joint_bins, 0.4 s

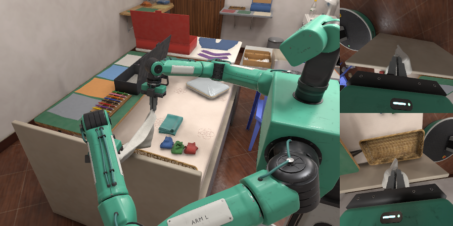R joints 75 37 -66 90 84 -98 -39, 645 -184 492, 0 15 -99, -100 0 0, 4. L joints 71 38 -59 93 80 -103 -41, 638 207 496, 1 -14 -99, 100 0 1, 4. Torso joints 626. Base. Camera 214 708 1150, 30 -77 -57, -93 -36 0

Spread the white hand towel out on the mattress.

129 128 127 128 129 129 128 10 129 128 127 128 129 128 128 10 156 128 128 128
